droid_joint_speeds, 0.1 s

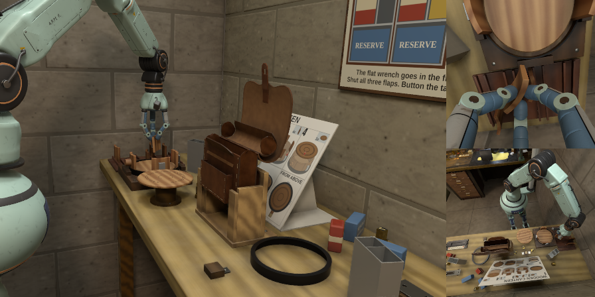R joints -27 37 88 -5 49 -98, 485 255 110, 0 -1 -100, -63 78 -1, 10, tips 0 -13 147, 11 6 147, -12 7 147. Torso joints 278. Base. Camera -121 -909 377, 60 77 -23, 79 -61 4

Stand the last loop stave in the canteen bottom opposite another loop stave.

[0.02, -0.19, 0.39, -0.01, -0.21, 1.92, 1.00, 0.000, 0.000, 0.000, 0.000, 0.000, 0.000, 0.000, 0.000, 0.000, 0.000, 0.000, 0.000, 0.00]
